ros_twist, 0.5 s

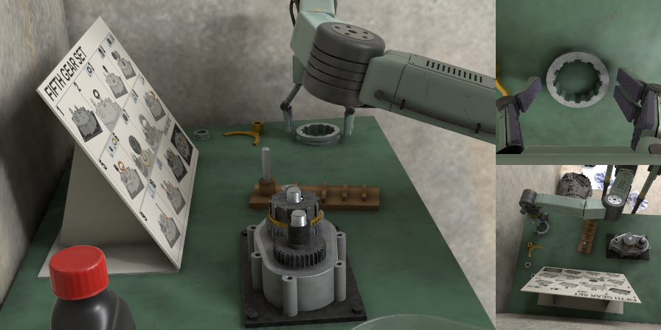R 734 -242 22, 0 0 -100, -97 -23 0, 100. Base. Camera 218 1015 527, 43 -81 -39, -89 -45 -5

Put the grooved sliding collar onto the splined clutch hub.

twist: {linear: {x: 0.001, y: 0.001, z: -0.012}, angular: {x: -0.01, y: -0.01, z: 0.00}}
gripper: {position: 0.073}
cmd_vel: {linear: {x: 0.000, y: 0.000}, angular: {z: 0.000}}
